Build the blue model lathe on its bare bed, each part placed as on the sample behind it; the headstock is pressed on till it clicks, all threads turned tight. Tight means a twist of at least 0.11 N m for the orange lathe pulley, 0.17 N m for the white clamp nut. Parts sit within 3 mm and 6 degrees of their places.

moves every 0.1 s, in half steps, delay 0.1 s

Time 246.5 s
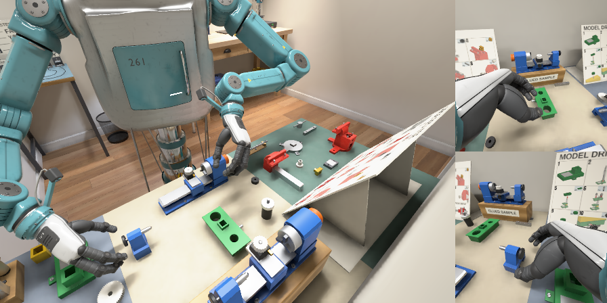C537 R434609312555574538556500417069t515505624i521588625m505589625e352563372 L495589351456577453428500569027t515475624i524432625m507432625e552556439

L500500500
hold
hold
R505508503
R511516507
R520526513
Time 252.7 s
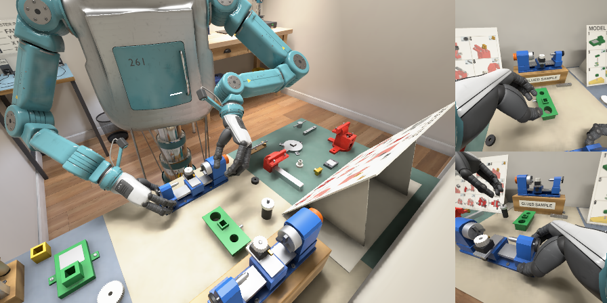C537 R453616350554574539559499419046t516516624i522576625m504577625e351573388 L495589351456577453427500568027t515475624i524432625m507432625e552556439

hold
Rt501516498i499490499m500495499
Rt500499500i500499500m500499500
Ri500501500m500501500
Rt500499500i500502500m500502500
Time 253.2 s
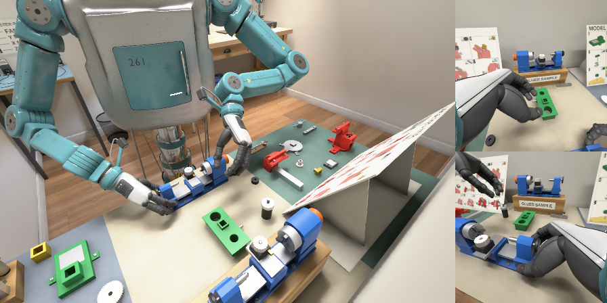C537 R453616350554574539559499419050t515513624i521578626m504578625e351573388 L495589351456577453427500568027t515475624i524432625m507432625e552556439

Rt500499500i500502500m500502500
Rt500498500i500502500m500503500
Rt500493500i500508500m500508500
Rm500507500
Rt500496500i500505500
hold
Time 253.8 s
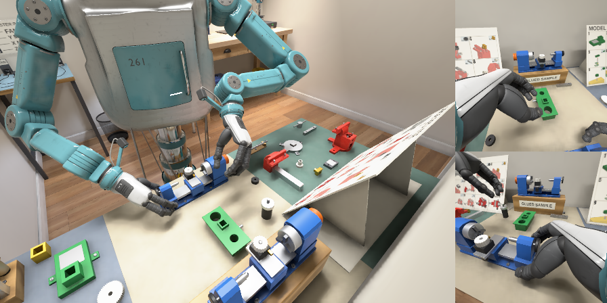C537 R453616350554574539559499419065t515507625i521586626m504587625e351573388 L495589351456577453427500568027t515475624i524432625m507432625e552556439

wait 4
R493492494
R486480491
R477458483
R472436479t500497500i500503500m500503500
R476414480t500495500i500506500m500506500
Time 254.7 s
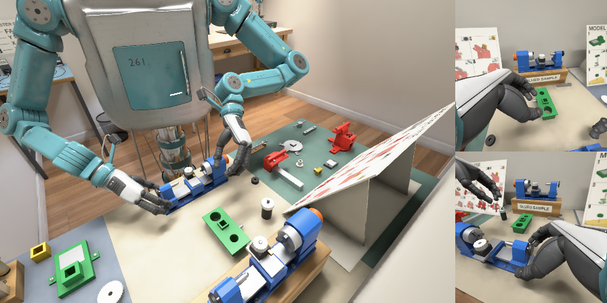C537 R449607347554574539559499419066t515506625i521587626m504587625e346570386 L495589351456577453427500568027t515475624i524432625m507432625e552556439

R483402486m500505500
R488404489
R490416492
R491440494
R495462497
